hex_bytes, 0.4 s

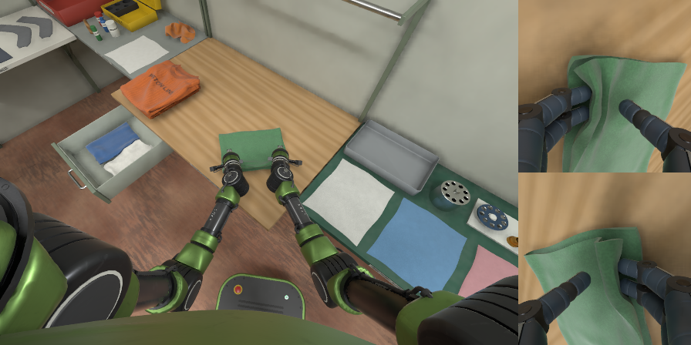R 85 840 543, 5 85 53, -7 53 -84, 27, tips 0 -23 146, 12 21 146, -12 21 147. L -117 841 525, -11 85 52, -19 -53 83, 29, tips 0 23 145, 12 -22 147, -12 -22 147. Base. Head 8 60. Camera 1679, 0 87 50, 100 0 0

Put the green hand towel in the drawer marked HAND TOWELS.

8188547BA7F1801800B548007DA7FA80082C7FC8008287FC80D7B07C080F80B7F5B3A8008207FC8007D87FC8007D87FC800800800800800
